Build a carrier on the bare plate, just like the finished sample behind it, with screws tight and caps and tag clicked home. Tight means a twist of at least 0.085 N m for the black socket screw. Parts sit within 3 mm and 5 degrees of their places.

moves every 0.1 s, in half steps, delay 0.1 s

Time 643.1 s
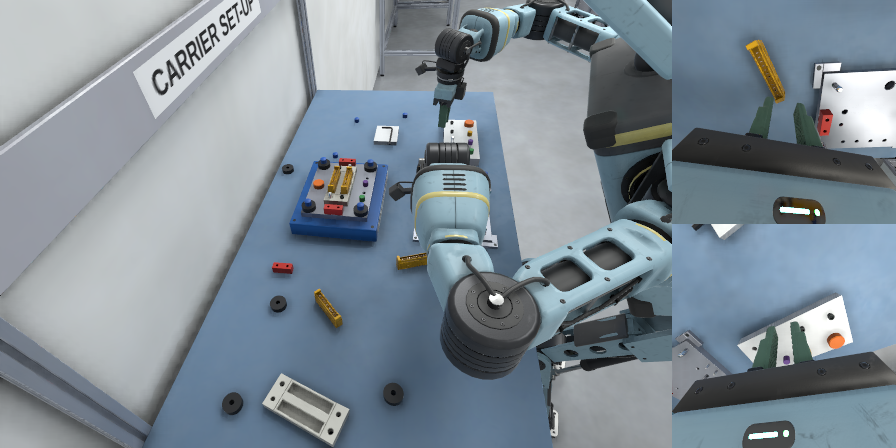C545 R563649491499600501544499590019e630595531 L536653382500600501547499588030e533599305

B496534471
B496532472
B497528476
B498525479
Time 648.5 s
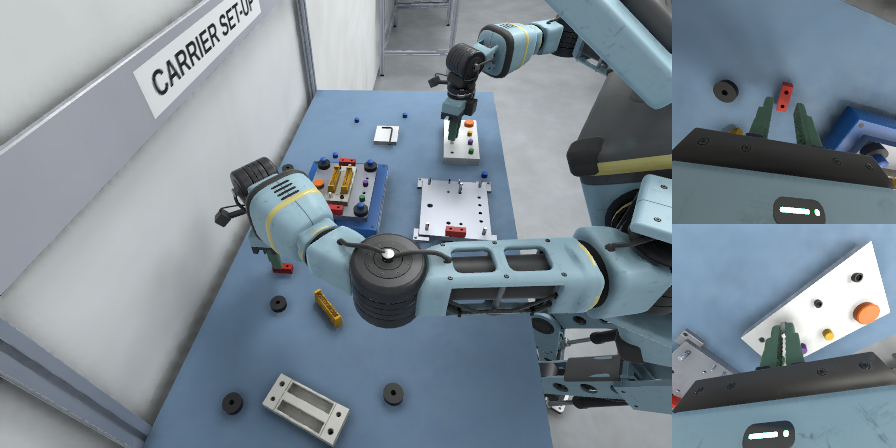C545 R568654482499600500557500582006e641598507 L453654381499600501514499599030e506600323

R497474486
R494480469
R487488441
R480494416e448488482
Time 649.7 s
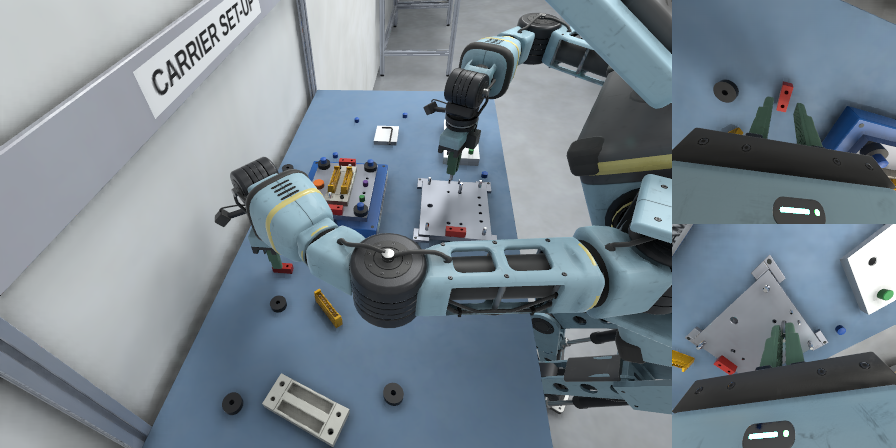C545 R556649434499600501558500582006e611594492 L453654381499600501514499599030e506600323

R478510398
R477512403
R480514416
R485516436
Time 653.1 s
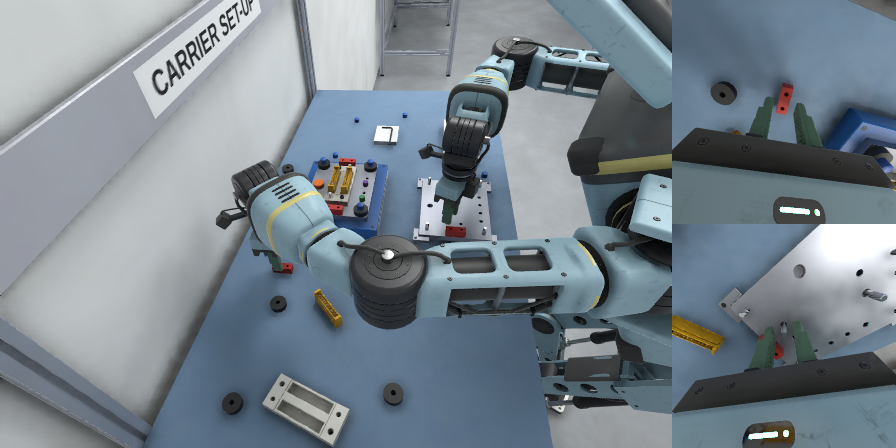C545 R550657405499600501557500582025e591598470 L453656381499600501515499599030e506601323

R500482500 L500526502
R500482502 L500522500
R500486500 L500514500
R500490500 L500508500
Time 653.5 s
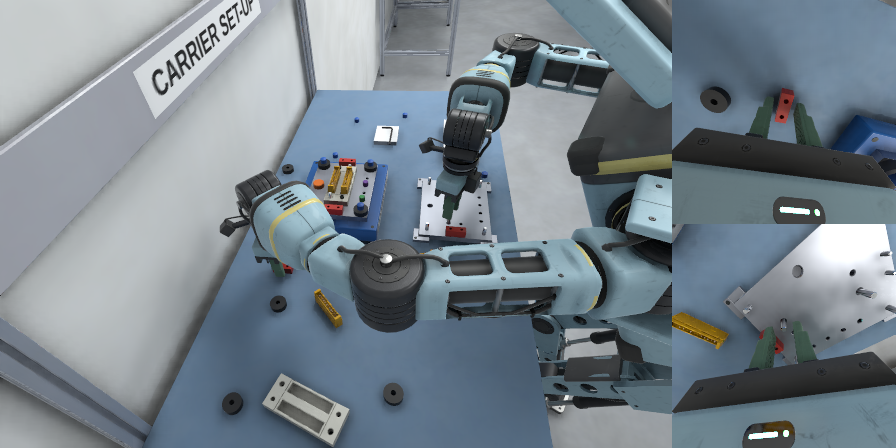C545 R550653405499600501557500582025e592596470 L453662381499600501515499599030e506603323

hold
hold
hold
L500500500500500500470
hold
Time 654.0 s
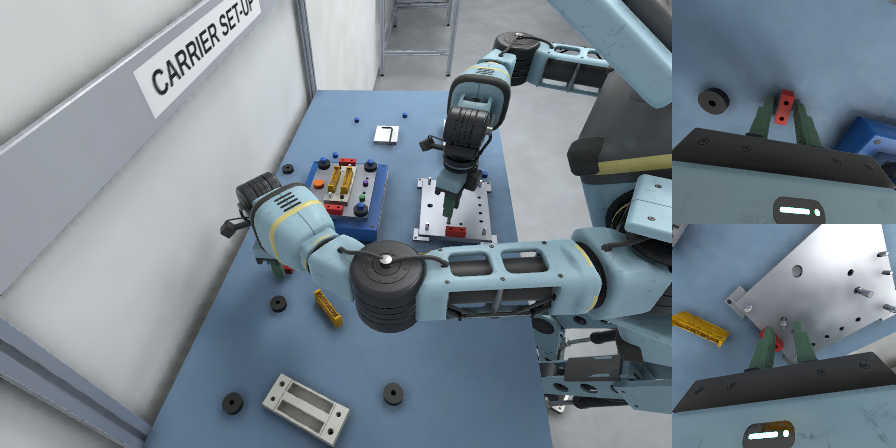C545 R550652405499600501557500582025e592595470 L453662381499600501515499599030e506604323

hold
hold
R503498506 L500492500
R509498517 L500480500
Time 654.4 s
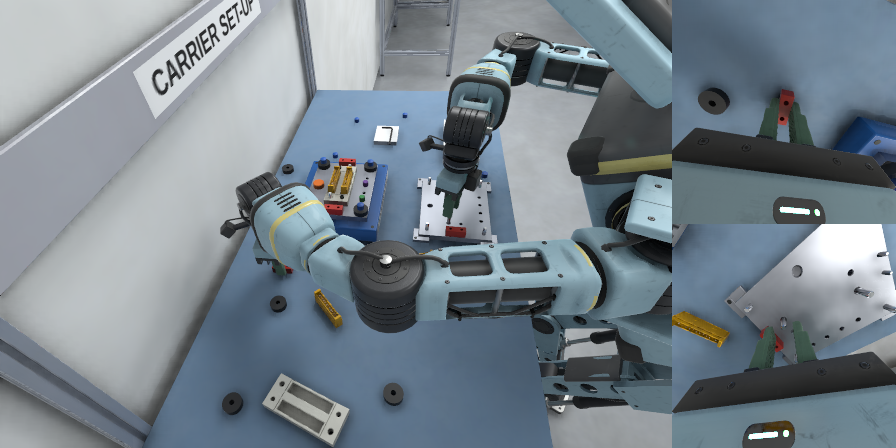C545 R550652405499600501557500582025e592595470 L453662381499600501515499599015e506604323

R520496539 L507464503
R531494565 L518454511
R538492582 L537450523500502500500
R541494588 L564448536e498474492
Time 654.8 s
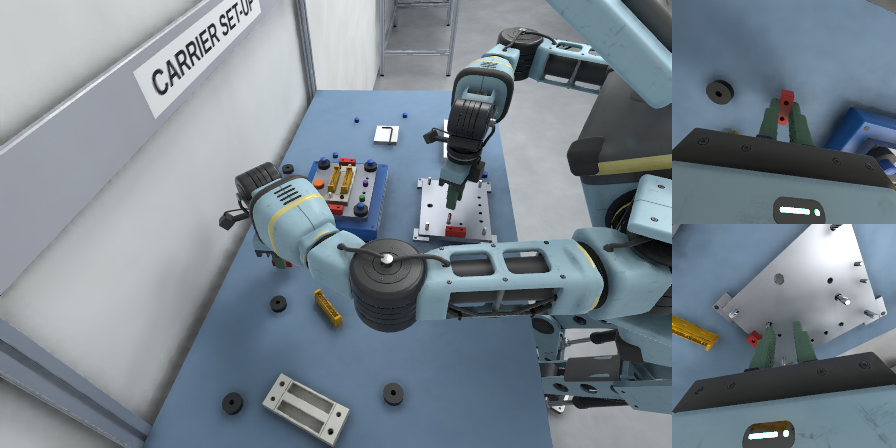C545 R554651413499600501558500582025e597595478 L455656382499600501515499599015e506601322

R544494589 L583452547e499474496
R544494591 L587456550500500498500e502478500
R544496591 L589462550
R542498590 L590468552500502498500
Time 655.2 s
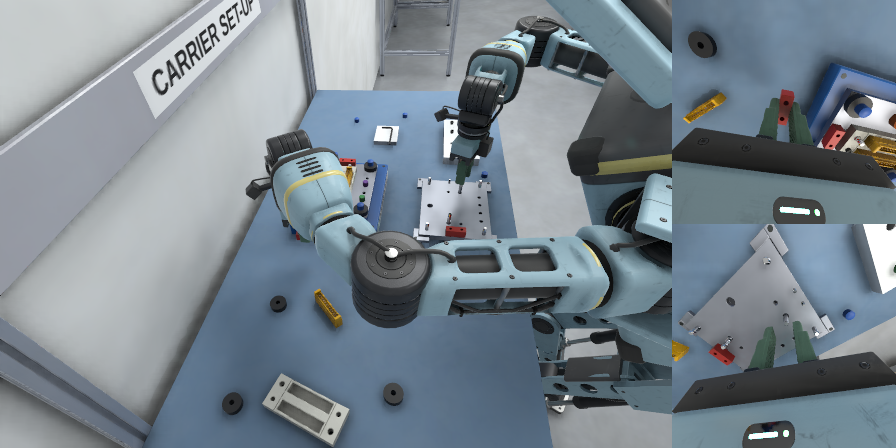C545 R563650432499600500557501582025e612595493 L471645391499600501516499599015e506596321

R541498588e580496544 L590474552
R543496587 L590478552
R544496589 L590486552
R544500591 L592494551500502500500e503488538
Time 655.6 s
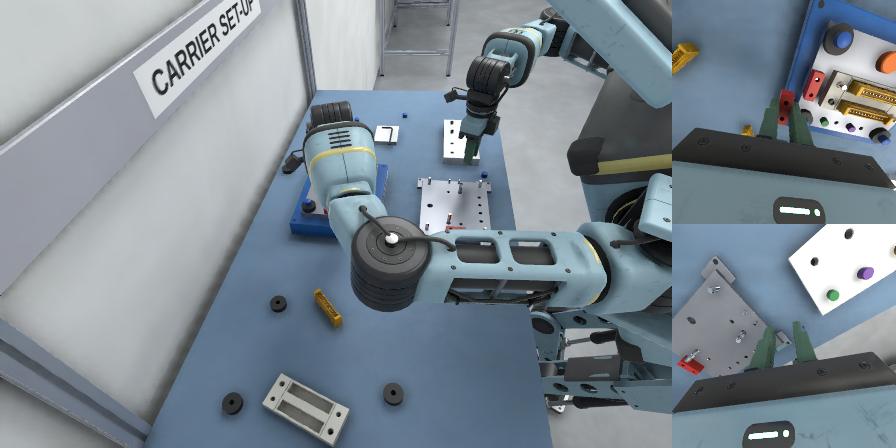C545 R573649452499600501557500582025e631595504 L491639402499600501517499599015e506594326

R542500590 L590500552
R542500590 L590506552500502498500
R544500589 L590514552
R544498589 L590516552
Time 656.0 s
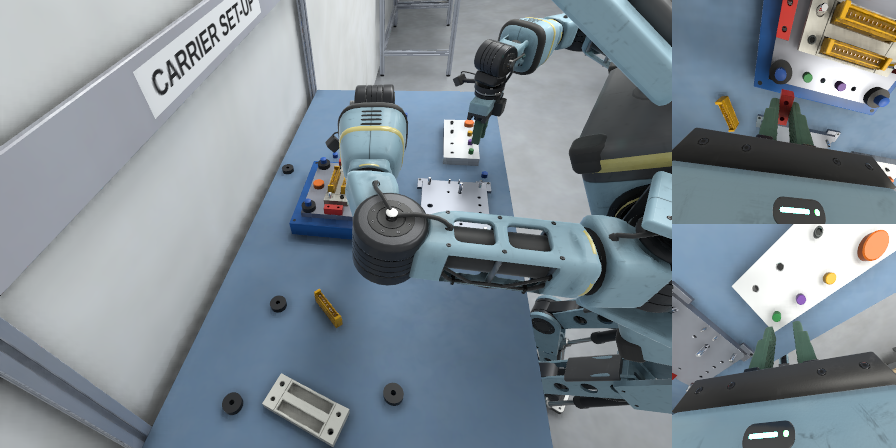C545 R582649472499600500557500582025e651596509 L511639413499600501518500598015e507593335

R538500580 L590520552502502500500e514500562
R531500563 L589522550
R521500543 L589524550
R511500526 L592528551500502500500
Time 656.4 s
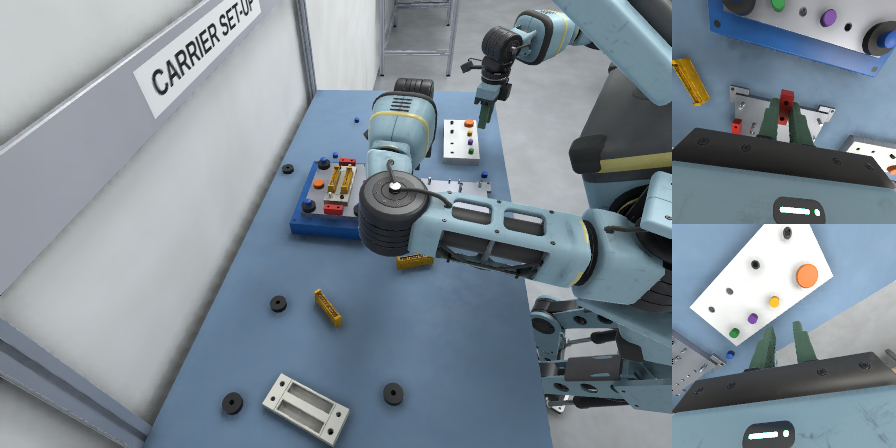C545 R590649489499600501557500582025e665597510 L530643424500600501519499598015e510593349

R505500513 L590526552
L589526550
L580528546e535510565
Re500494500 L564528536e530508551
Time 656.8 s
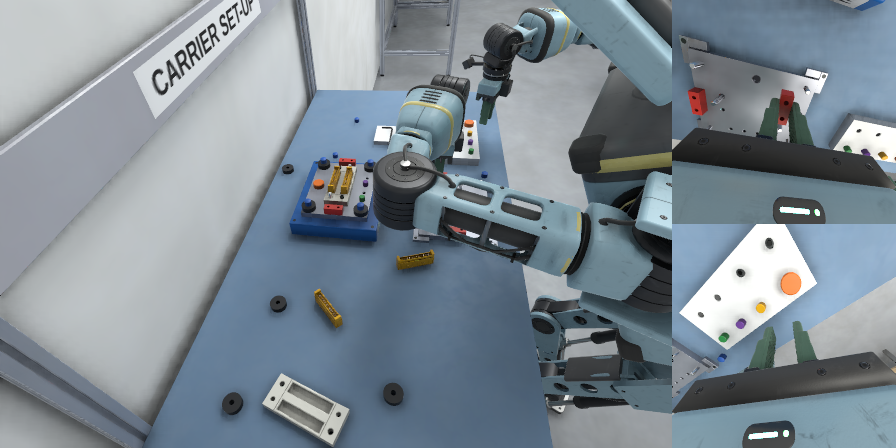C545 R592649492499600501557500582025e668597509 L550649435500600501520499598015e517597365

L544522526500502500500
R500498500 L525512515
L511506506
L504502501
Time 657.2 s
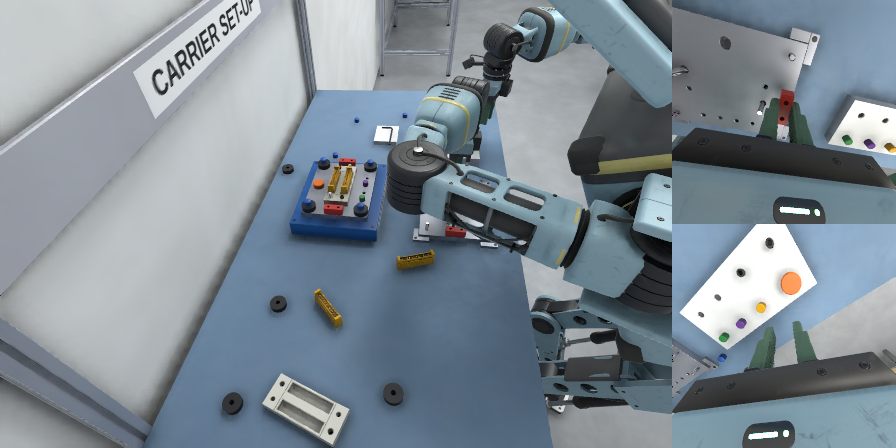C545 R592649492499600501557500582025e668596510 L561654441499600500521500598015e522599373

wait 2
L500500500
L500502500
L500508502
L500512502
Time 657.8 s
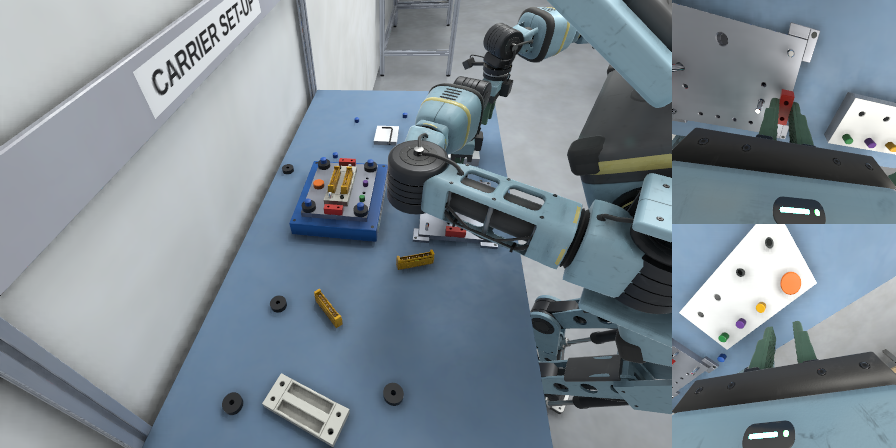C545 R592649492499600501557500582025e668596510 L561654441500600501521499598015e523599374

L500512502
L498510500
L498510500
L500512500
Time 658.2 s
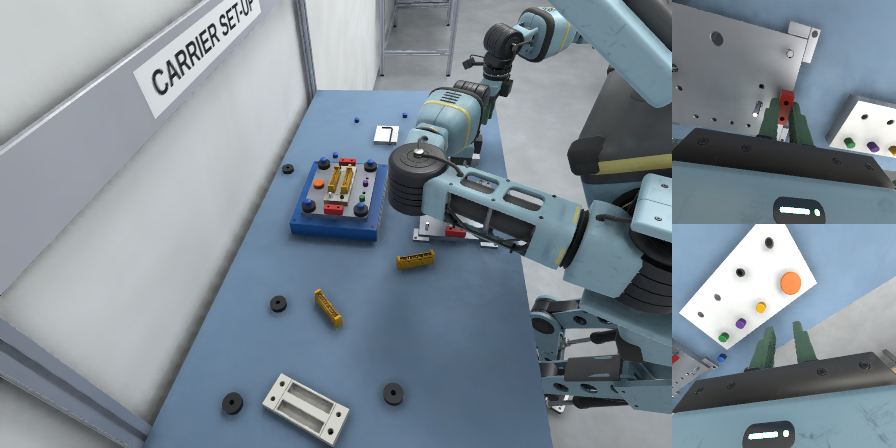C545 R592649492499600501558500582025e668596510 L561657441500600501521500598015e523600374

L500512500
L500512500
hold
hold
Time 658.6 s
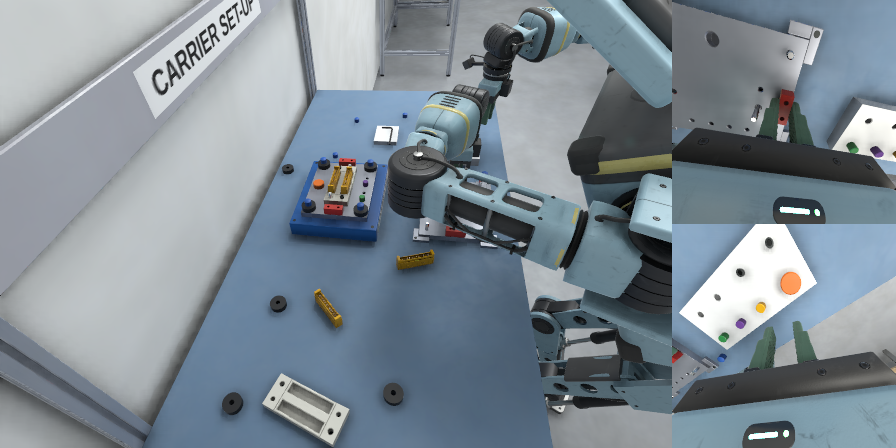C545 R592649492499600501557500582025e668596510 L561659441500600501521499598015e523602374

L500502500500500500515
L500502500500500500506
hold
hold
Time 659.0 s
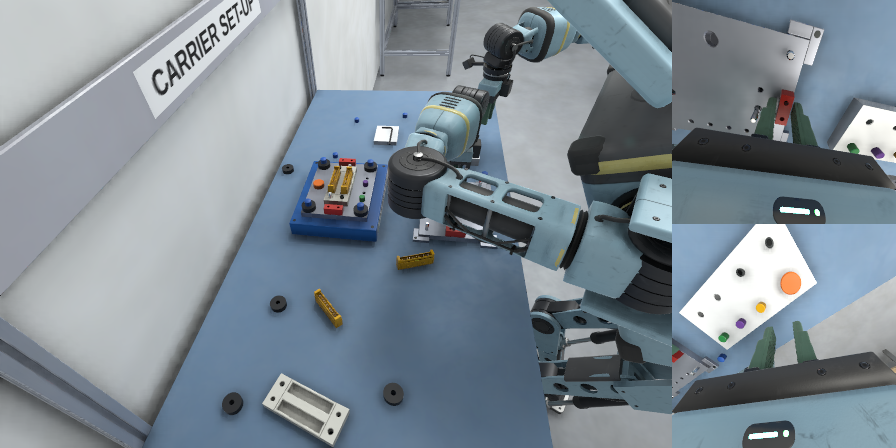C545 R592649492499600501557500582025e668596510 L561659441499600501521499598027e523602374

hold
L500488500
L500474500
R495500493 L494466491
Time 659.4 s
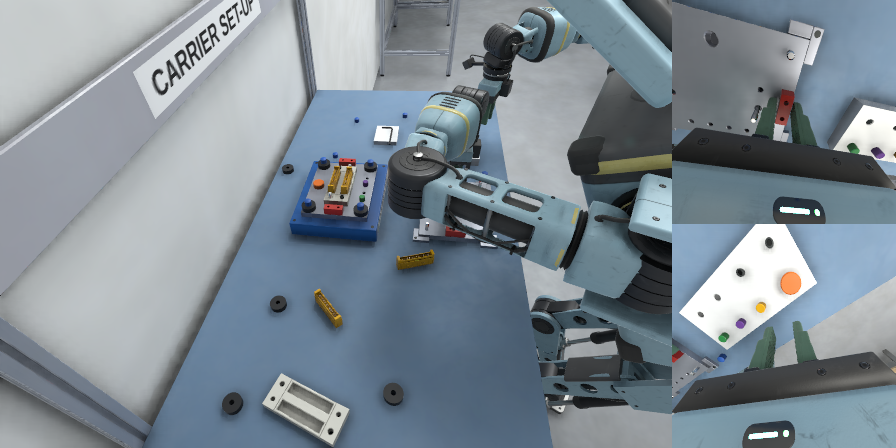C545 R592649492499600501557500582025e668596510 L561659441500600501521499598021e523602374

R485502485 L486466478
R469506467 L468474453500502500500
R456510453 L452486430500504498500e455488425
R454514452 L443494415500506498500e452492410
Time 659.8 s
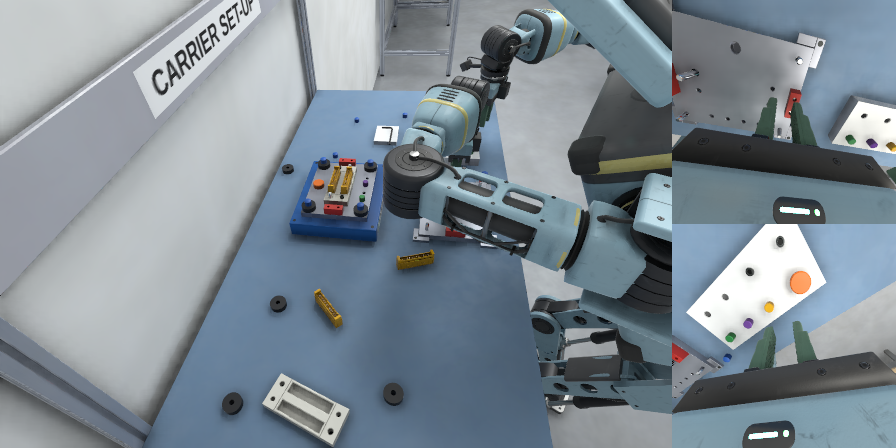C545 R589649489499600501558500582025e664596510 L558652436499600501521499598021e519598368

R462514461 L440498412500506500500e457498402
R477512474 L442500411500506500500e464500401
R487506486 L442500411500506500500e472500399
R495504495 L442502409498506500500e478502396
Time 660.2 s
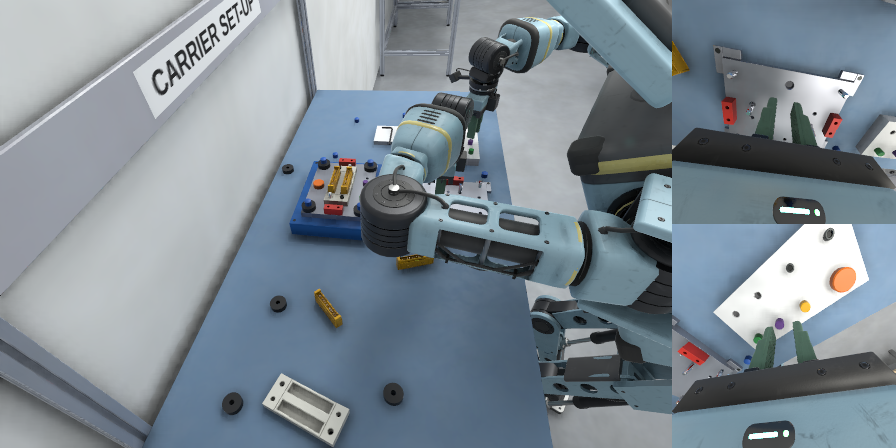C545 R581652480499600501557500582025e653597509 L545651417500600502526498597021e509597347

L442500409498504500500e486502397
R500500500 L440500410498504500500e493502391
L440500412500506500500e502500394
L442504409500506500500e509502390
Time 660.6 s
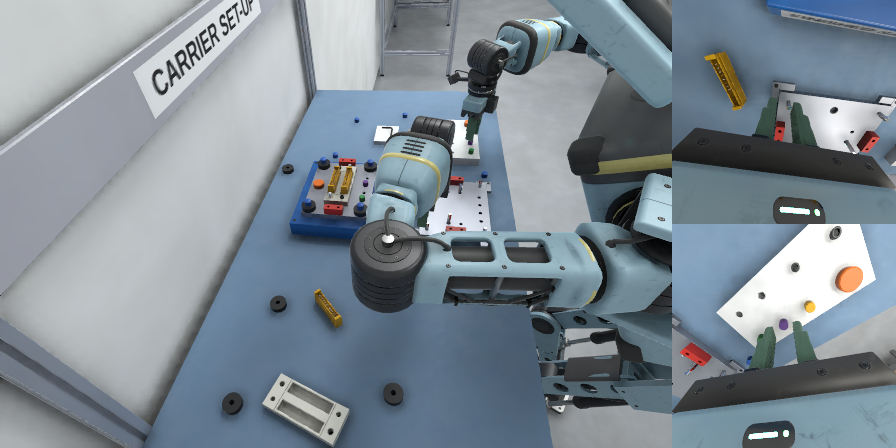C545 R580652479499600501558500582025e652597509 L532651398500600501529499596021e506598324

L442504411498506500500e515504397
L440500412498504500500e522500402
L442502409498504498500
L440500410500506500500
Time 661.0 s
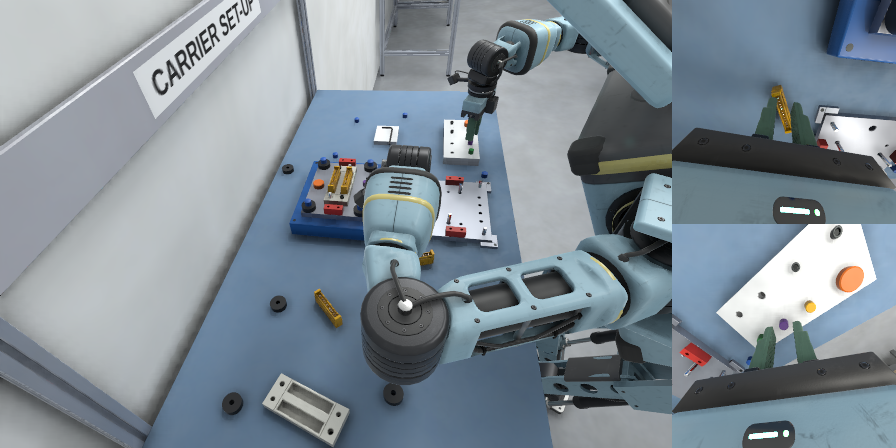C545 R580653479499600501557500582025e652597509 L519652378500600501533499594021e509598301

L442504409500506500500
L442504411500504500500
L442504409498504500500
L440504410498506500500
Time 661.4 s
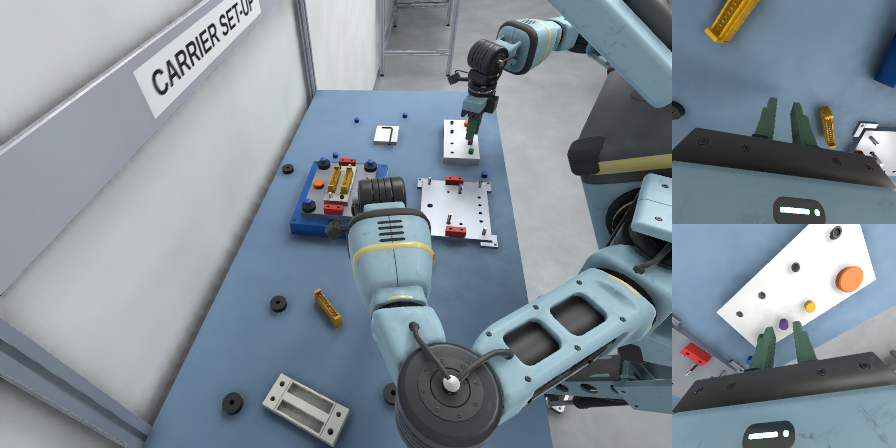C545 R580653479499600501557500582025e652597509 L506652359500600502537498593021e517599281

L440504410500506500500
L442504409500506502500
L442502409498506502500
L442504411498506500500
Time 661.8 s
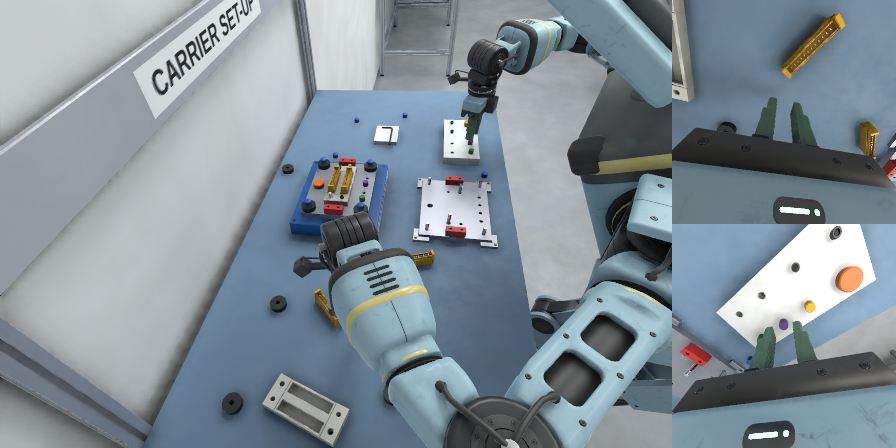C545 R580653479499600501557500582025e652597509 L493653339500600502541499591021e526600269

L440504412500504500500
L440504412500504500500
L442504411500506500500
L451504424
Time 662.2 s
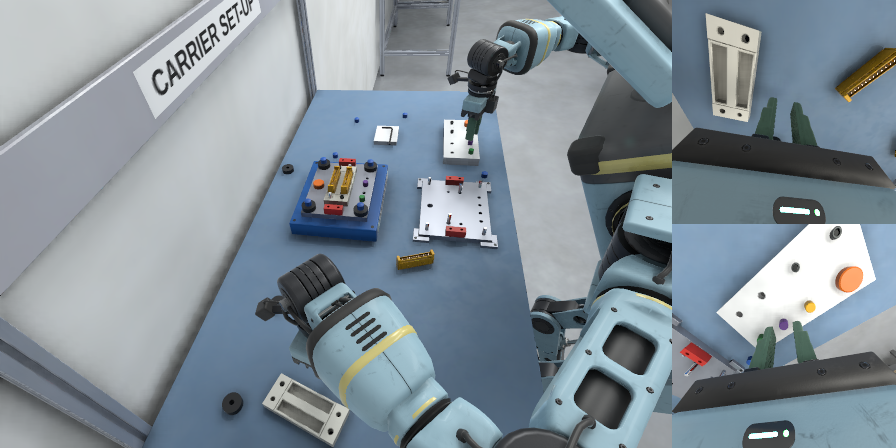C545 R580653479499600501557500582025e652597509 L479654320500600501545499590021e532600263

L462502440498504502500
L475502464
L486502480
L494502491500500500500
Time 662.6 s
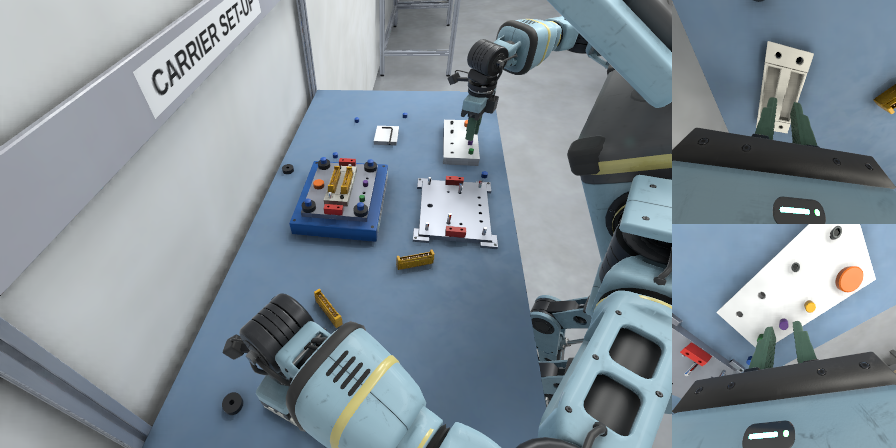C545 R580653479499600501557500582025e652597509 L471655307499600501547499588021e534599261

hold
L500500500
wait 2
R500508500
R500516500
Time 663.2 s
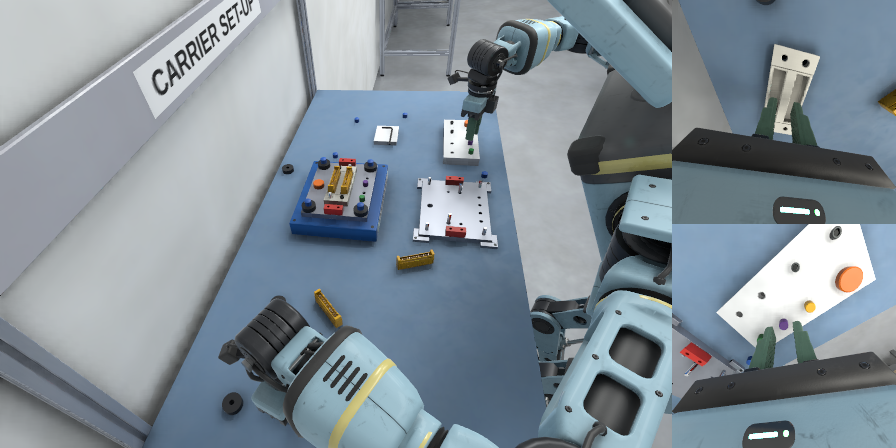C545 R580653479499600501557500582025e652597509 L470655306499600501547499588021e534599261

R500522500
R500522500
R500516500
R500510500
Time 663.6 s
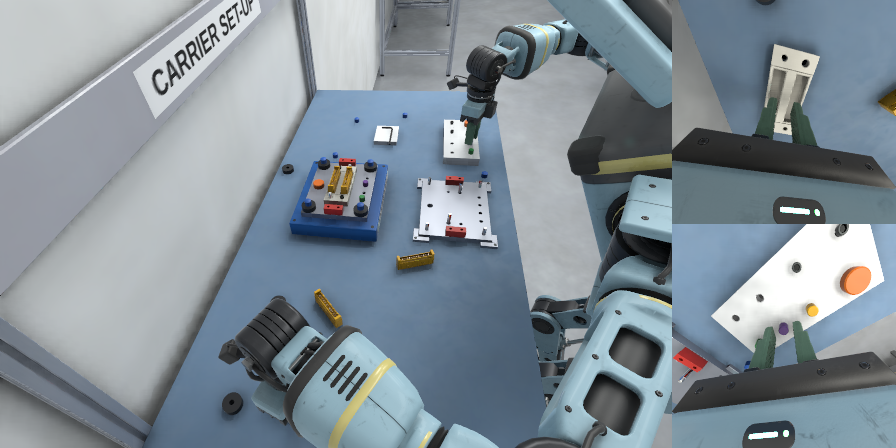C545 R580657479499600501557500582025e652599509 L470655306499600501547499588021e534599261

hold
hold
hold
R500500500500500500475
hold
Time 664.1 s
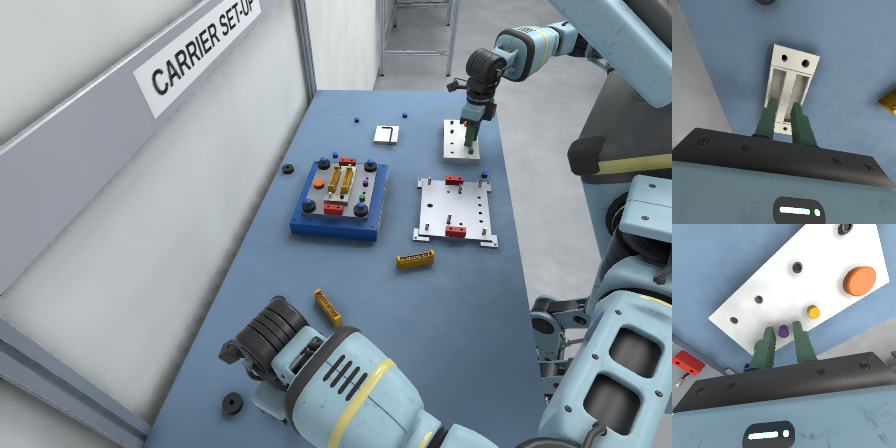C545 R580658479499600501557500582025e652600509 L470655306499600501547499588021e534599261

hold
hold
R500494500
R500480500
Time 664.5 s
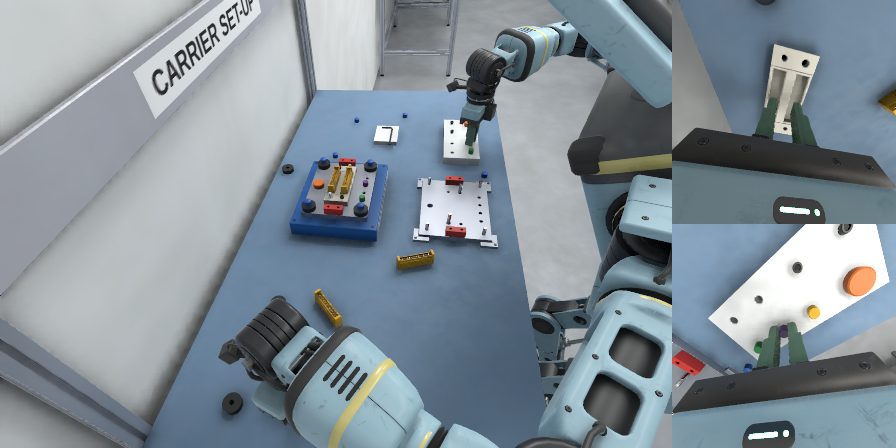C545 R580658479499600501557500582012e652600509 L470655306499600501547499588021e534599261

R499466494
R499456484
R495454464
R490464439
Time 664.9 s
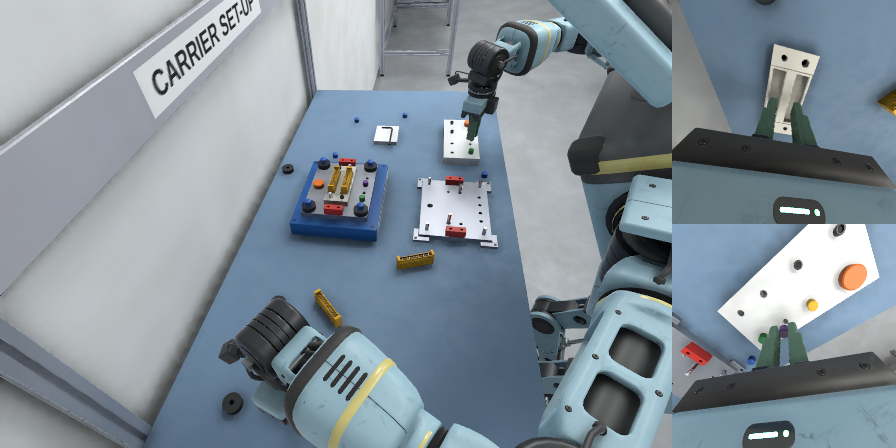C545 R580651478499600501557500582012e651597509 L470655306499600501547499588021e534599261

R488474417e449480490
R486484407e438480484
R488494407
R488502407
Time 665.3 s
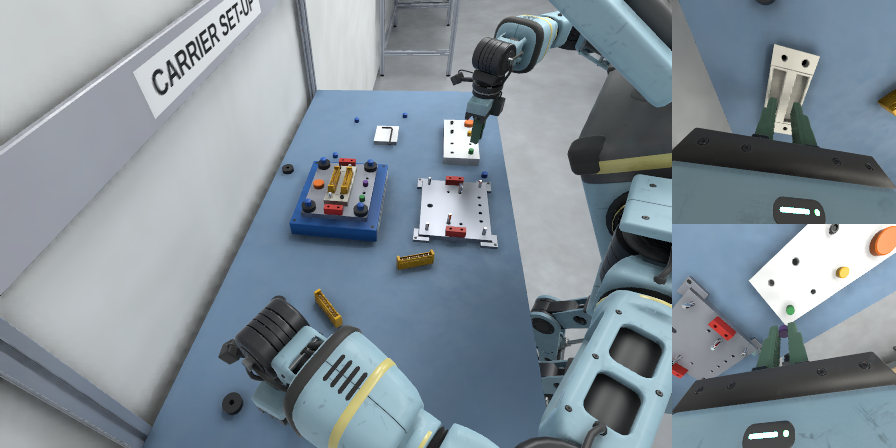C545 R577645462499600501558499582012e641593507 L470655306499600501547499588021e534599261

R488508405
R486514405
R486520407e423504460
R488528407e424506456
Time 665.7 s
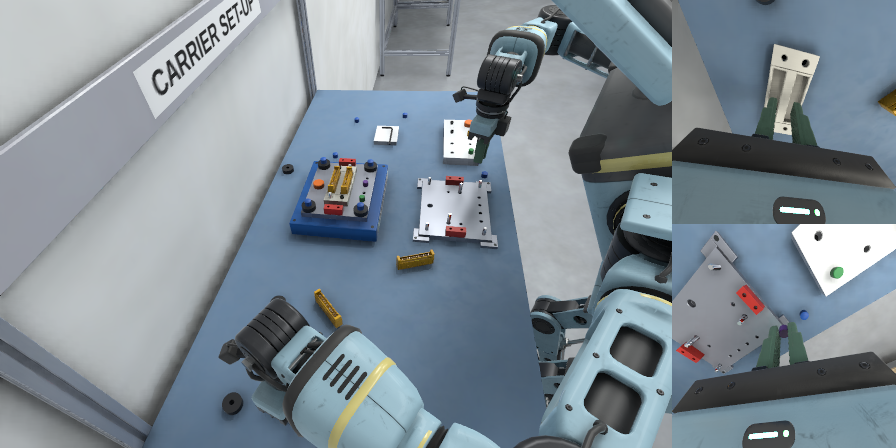C545 R575647441499600501558500582012e624593500 L470655306499600501547499588021e534599261

R489532412
R490534429
R492532449 L500500500
R496520470
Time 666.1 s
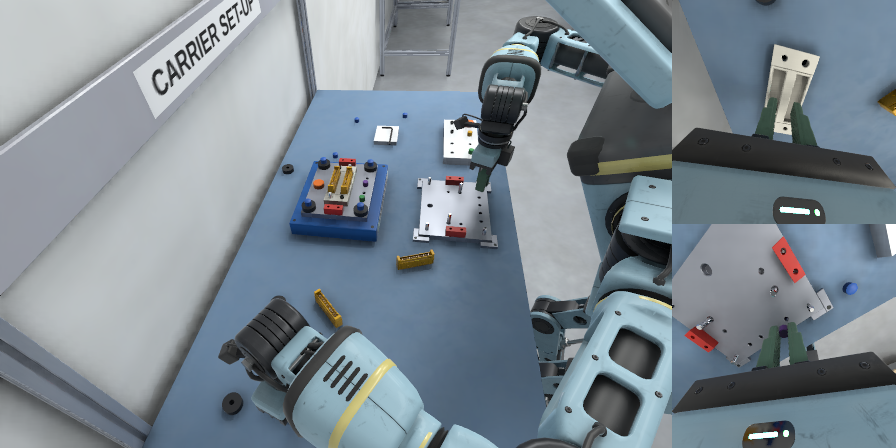C545 R572654423499600501558500582012e609596491 L470655306499600501547499588021e534600261

R499512486
hold
R500500498
hold
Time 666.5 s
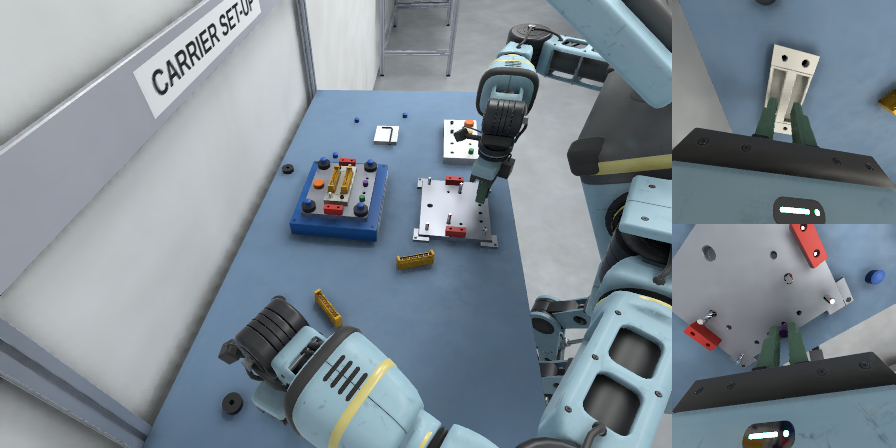C545 R572657418499600500557500582012e606598488 L470655306499600501547499588021e534600261

hold
R500502502
R498506502
R498510500
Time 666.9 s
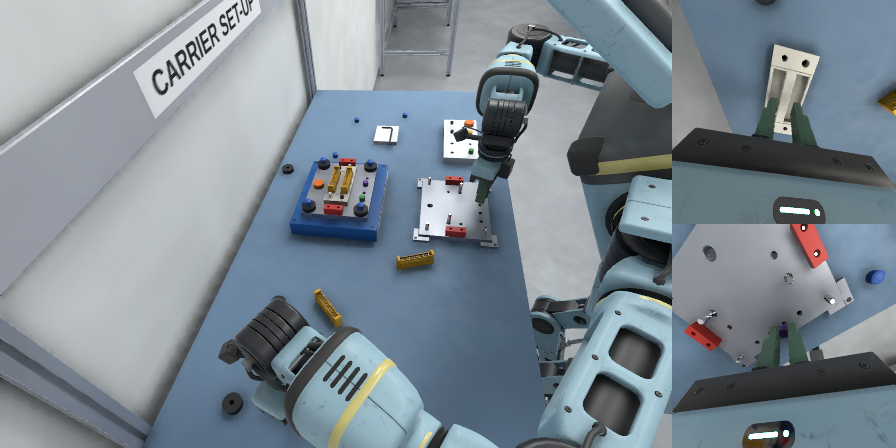C545 R572657418499600500557500582012e606598488 L470655306499600501547499588021e534600261

R500512500
R500512500
R500510500
R500512500
